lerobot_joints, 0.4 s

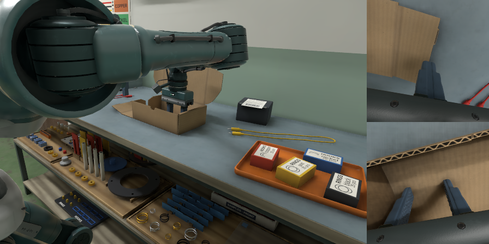R joints 94 16 -105 82 -85 77 -115, 494 -43 15, 0 0 -100, 1 100 0, 51. L joints 105 48 -113 89 101 -78 38, 510 272 65, 1 -3 -100, 0 100 -3, 0. Torso joints 320. Base. Camera -111 -560 307, 73 59 -34, 64 -77 4
{"right_j1.pos": 93.5, "right_j2.pos": 16.5, "right_j3.pos": -104.8, "right_j4.pos": 82.2, "right_j5.pos": -84.7, "right_j6.pos": 76.7, "right_j7.pos": -114.6, "right_grip.pos": 46, "left_j1.pos": 105.1, "left_j2.pos": 47.8, "left_j3.pos": -112.5, "left_j4.pos": 89.1, "left_j5.pos": 101.4, "left_j6.pos": -77.7, "left_j7.pos": 38.3, "left_grip.pos": 0, "t1.pos": 319.6, "forward.pos": 0.0, "left.pos": 0.0, "turn_left.pos": 0.0}

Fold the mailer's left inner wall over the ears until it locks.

{"right_j1.pos": 92.2, "right_j2.pos": 16.2, "right_j3.pos": -105.5, "right_j4.pos": 81.5, "right_j5.pos": -85.3, "right_j6.pos": 75.6, "right_j7.pos": -115.0, "right_grip.pos": 46, "left_j1.pos": 96.6, "left_j2.pos": 52.8, "left_j3.pos": -111.0, "left_j4.pos": 84.7, "left_j5.pos": 106.0, "left_j6.pos": -68.9, "left_j7.pos": 27.4, "left_grip.pos": 0, "t1.pos": 319.1, "forward.pos": 0.0, "left.pos": 0.0, "turn_left.pos": 0.0}
